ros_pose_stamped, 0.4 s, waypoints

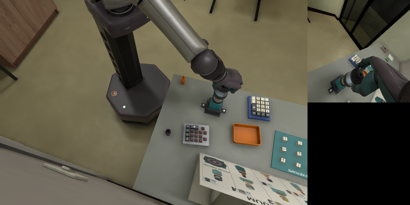R 620 103 209, -1 1 -100, 49 87 0, 44, tips 15 17 124, 25 77 125, 7 76 125, -10 42 56, -22 42 51. Base. Camera 803 -312 891, -39 21 -89, 60 80 -7
pose: {position: {x: 0.6205, y: 0.1032, z: 0.2087}, orientation: {x: -0.252, y: -0.968, z: -0.003, w: 0.007}}
gripper: {position: 0.0442}
thumb: {thumb_x: 0.0153, thumb_y: 0.0169, thumb_z: 0.1245}
index: {index_x: 0.0248, index_y: 0.0765, index_z: 0.1254}
middle: {middle_x: 0.0066, middle_y: 0.0758, middle_z: 0.1252}
ring: {ring_x: -0.0097, ring_y: 0.0422, ring_z: 0.0559}
little: {little_x: -0.0221, little_y: 0.0419, little_z: 0.0509}
base: {forward: 0.0000, left: 0.0000, turn_left: 0.000}

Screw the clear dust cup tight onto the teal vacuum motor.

pose: {position: {x: 0.6203, y: 0.1050, z: 0.1802}, orientation: {x: -0.252, y: -0.968, z: -0.004, w: 0.008}}
gripper: {position: 0.0297}
thumb: {thumb_x: 0.0184, thumb_y: 0.0490, thumb_z: 0.1154}
index: {index_x: 0.0223, index_y: 0.0582, index_z: 0.1214}
middle: {middle_x: 0.0062, middle_y: 0.0594, middle_z: 0.1204}
ring: {ring_x: -0.0098, ring_y: 0.0417, ring_z: 0.0561}
little: {little_x: -0.0217, little_y: 0.0419, little_z: 0.0508}
base: {forward: 0.0000, left: -0.0001, turn_left: 0.000}
